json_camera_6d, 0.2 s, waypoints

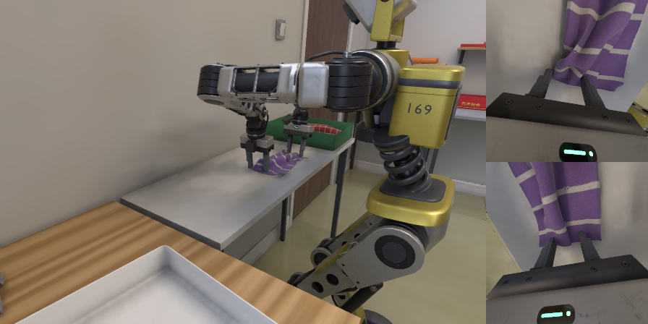R 215 -39 1228, -10 96 25, -81 -22 54, 44. L 55 17 1079, 7 89 46, 81 21 -54, 56. Base. Camera 413, 1 -94 -35
{"right": {"position": [0.215, -0.039, 1.228], "rotation": [-0.578, 0.149, -0.802, -0.810, -0.222, 0.542], "gripper": 0.044}, "left": {"position": [0.055, 0.017, 1.079], "rotation": [0.576, -0.413, 0.706, 0.814, 0.214, -0.539], "gripper": 0.056}, "base": [0.000, 0.000, 0.000]}

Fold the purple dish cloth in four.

{"right": {"position": [0.216, -0.050, 1.223], "rotation": [-0.578, 0.150, -0.802, -0.811, -0.216, 0.543], "gripper": 0.041}, "left": {"position": [0.057, 0.006, 1.073], "rotation": [0.577, -0.416, 0.703, 0.813, 0.213, -0.541], "gripper": 0.053}, "base": [-0.001, 0.000, 0.000]}
